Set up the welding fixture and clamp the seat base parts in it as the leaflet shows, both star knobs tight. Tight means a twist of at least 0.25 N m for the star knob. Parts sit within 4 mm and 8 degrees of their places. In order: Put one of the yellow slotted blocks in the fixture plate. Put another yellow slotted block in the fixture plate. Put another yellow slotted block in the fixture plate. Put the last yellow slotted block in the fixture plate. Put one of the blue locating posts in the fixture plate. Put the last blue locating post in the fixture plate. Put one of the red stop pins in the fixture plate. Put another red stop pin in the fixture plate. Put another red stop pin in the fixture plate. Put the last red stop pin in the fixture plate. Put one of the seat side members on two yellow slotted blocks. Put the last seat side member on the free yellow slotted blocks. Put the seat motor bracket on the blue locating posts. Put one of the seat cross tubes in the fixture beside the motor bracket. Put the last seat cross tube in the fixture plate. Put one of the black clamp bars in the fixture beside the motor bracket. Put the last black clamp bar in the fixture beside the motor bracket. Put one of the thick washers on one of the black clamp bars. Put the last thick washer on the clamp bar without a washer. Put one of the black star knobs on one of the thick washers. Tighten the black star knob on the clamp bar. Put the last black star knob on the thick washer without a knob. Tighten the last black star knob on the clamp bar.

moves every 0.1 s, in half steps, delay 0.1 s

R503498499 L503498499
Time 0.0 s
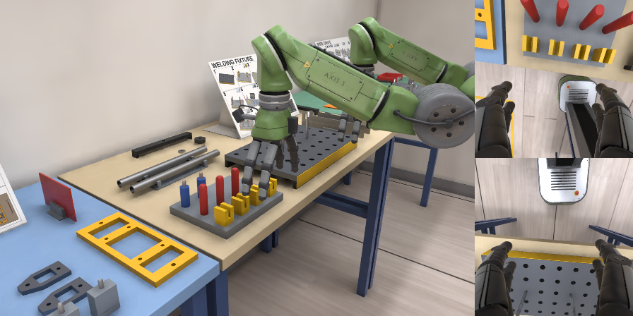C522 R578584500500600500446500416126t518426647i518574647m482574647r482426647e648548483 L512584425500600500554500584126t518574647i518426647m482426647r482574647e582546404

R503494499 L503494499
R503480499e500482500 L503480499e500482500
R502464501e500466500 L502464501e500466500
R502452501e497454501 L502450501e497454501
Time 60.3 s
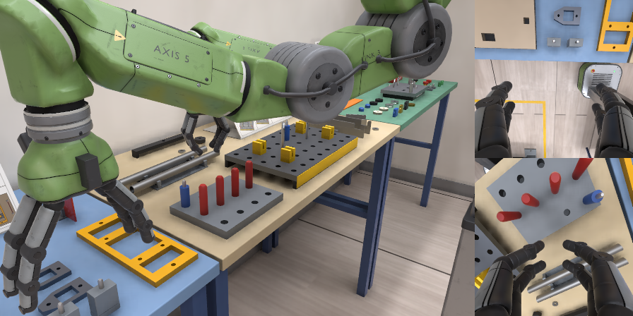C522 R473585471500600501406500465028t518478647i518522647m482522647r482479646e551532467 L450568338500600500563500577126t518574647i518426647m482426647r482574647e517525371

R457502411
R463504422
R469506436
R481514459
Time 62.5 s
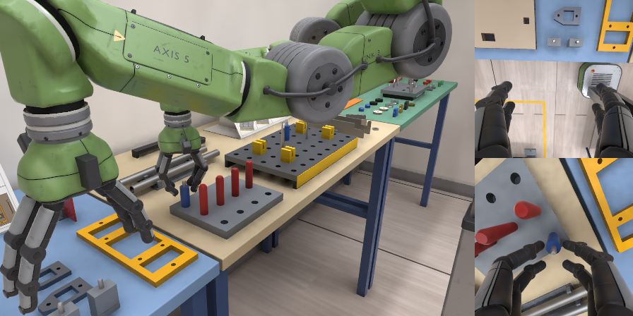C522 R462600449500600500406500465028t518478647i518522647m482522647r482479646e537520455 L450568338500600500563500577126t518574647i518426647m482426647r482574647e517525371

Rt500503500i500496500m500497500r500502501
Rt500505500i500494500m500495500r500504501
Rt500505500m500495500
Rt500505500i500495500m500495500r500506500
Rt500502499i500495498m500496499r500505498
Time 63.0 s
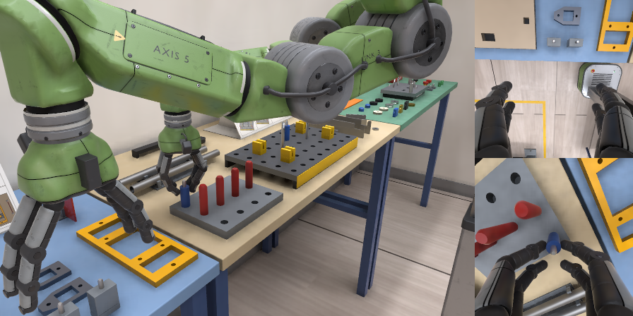C522 R462600449500600500406500465020t518482647i518518647m482517647r482482647e537520455 L450568338500600500563500577126t518574647i518426647m482426647r482574647e517525371

Rt500506497i500490496m500492497r500508496
Rt500509496i500485494m500489495r500511495
Ri500487495
Rt500510497i500486495m500493498r500507498
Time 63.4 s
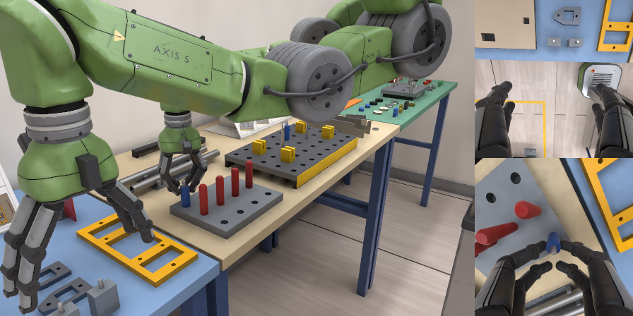C522 R462600449500600500406500465017t518483646i518516647m482508643r482492643e537520455 L450568338500600500563500577126t518574647i518426647m482426647r482574647e517525371

Rm500497499
hold
hold
R503484499
R503470499
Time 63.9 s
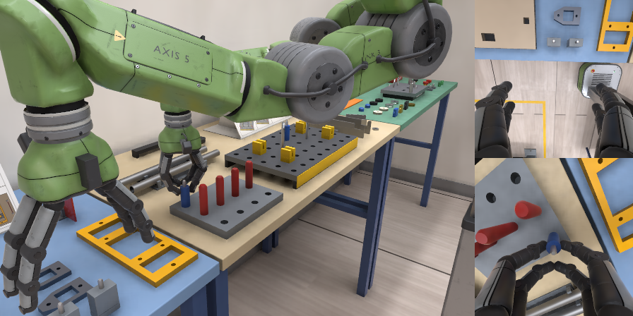C522 R462600449500600500406500465017t518484647i518516647m482507643r482494643e537520455 L450568338500600500563500577126t518574647i518426647m482426647r482574647e517525371

R504464502
R509464504500498500500
R522462519500490500500
R543464537500482500500
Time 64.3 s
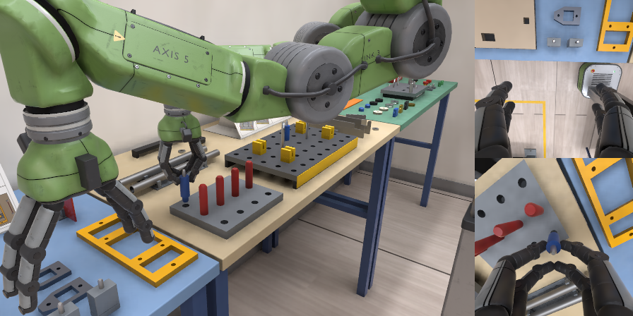C522 R462592449499600500407500463017t518484647i518516647m482507643r482494643e539522456 L450568338500600500563500577126t518574647i518426647m482426647r482574647e517525371

R563472555498474499500
R577480567499466497500
R580486575501462498500
R578486576501462498500
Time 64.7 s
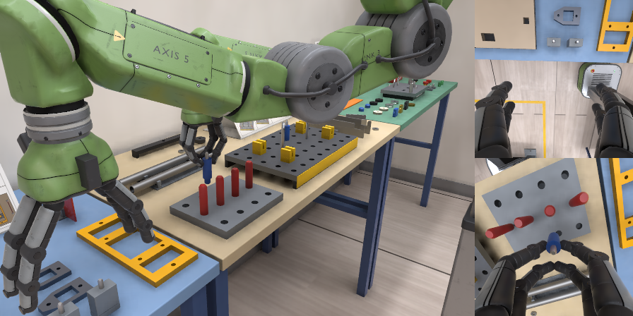C522 R476587462499600499417499444017t518484647i518516647m482507643r482494643e552533461 L450568338500600500563500577126t518574647i518426647m482426647r482574647e517524371

R573486577502462496500
R572486578502462496500
R569486581501462498500
R568486583501462498500
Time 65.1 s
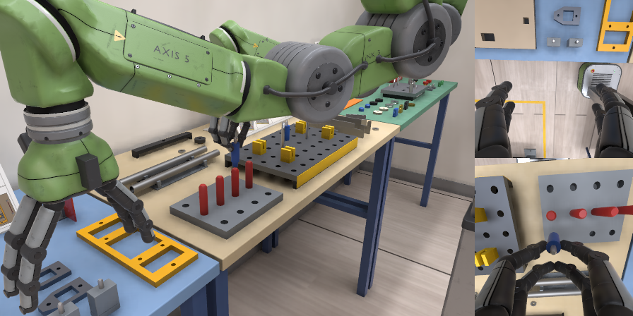C522 R492584479499600500436499423017t518484647i518516647m482507643r482494643e565539467 L450568338500600500563500577126t518574647i518426647m482426647r482574647e517524371

R566486587501462498500
R563486590501462498500
R560486591502462496500
R558486592502462496500
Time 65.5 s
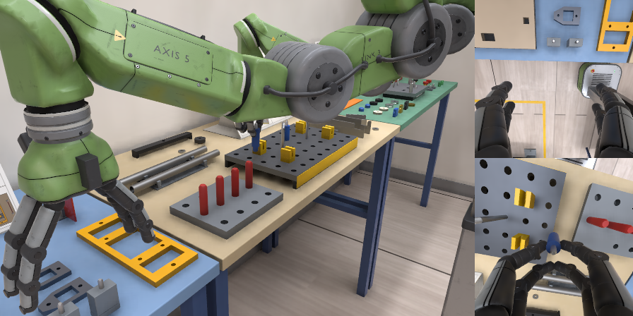C522 R505581498499600499461499408017t518484647i518516647m482507643r482494643e575540473 L450568338500600500563500577126t518574647i518426647m482426647r482574647e517524371

R555486593501460498500
R552486594501462498500
R551490597503462499500
R548498594503464499500
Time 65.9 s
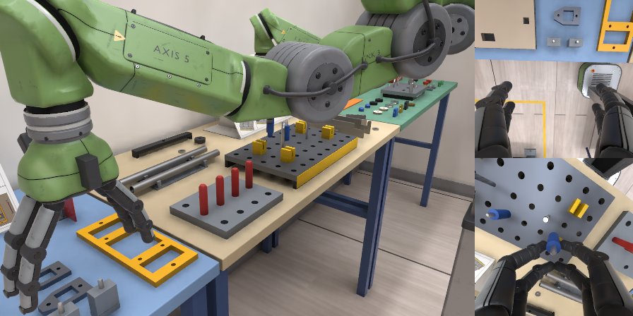C522 R516578518500600499489499401017t518484647i518516647m482507643r482494643e579537479 L450568338500600500563500577126t518574647i518426647m482426647r482574647e517525371

R539522574502470501500e506492525
R527542552502480501500
R516546527501490498500
R507538510503496499500
